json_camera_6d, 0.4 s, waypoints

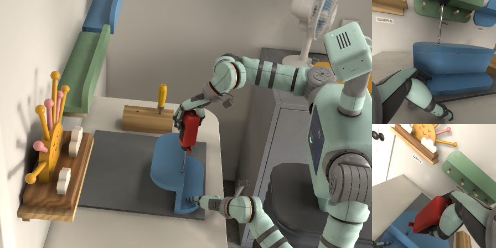R 7 13 1522, -12 89 44, -99 -13 -2, 32, tips -4 18 101, 20 59 105, 7 65 106. L 59 243 1662, -16 7 99, 99 6 15, 56, tips 13 5 105, 11 -92 102, 5 -37 63. Base. Camera 1174, 11 -81 -57
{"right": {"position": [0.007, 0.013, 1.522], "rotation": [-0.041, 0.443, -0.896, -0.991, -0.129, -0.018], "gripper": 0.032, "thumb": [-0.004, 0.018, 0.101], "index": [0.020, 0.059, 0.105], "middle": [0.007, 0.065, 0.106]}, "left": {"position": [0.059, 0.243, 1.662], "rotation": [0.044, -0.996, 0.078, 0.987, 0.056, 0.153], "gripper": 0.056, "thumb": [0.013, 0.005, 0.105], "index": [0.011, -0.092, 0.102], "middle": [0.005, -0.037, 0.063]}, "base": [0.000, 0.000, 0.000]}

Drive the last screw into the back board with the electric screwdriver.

{"right": {"position": [0.003, 0.024, 1.530], "rotation": [-0.053, 0.452, -0.890, -0.992, -0.123, -0.003], "gripper": 0.017, "thumb": [0.017, 0.065, 0.077], "index": [0.017, 0.027, 0.090], "middle": [0.004, 0.042, 0.098]}, "left": {"position": [0.056, 0.248, 1.664], "rotation": [0.020, -0.997, 0.081, 0.989, 0.031, 0.143], "gripper": 0.057, "thumb": [0.013, 0.004, 0.105], "index": [0.006, -0.094, 0.098], "middle": [0.005, -0.037, 0.063]}, "base": [0.000, 0.000, 0.000]}
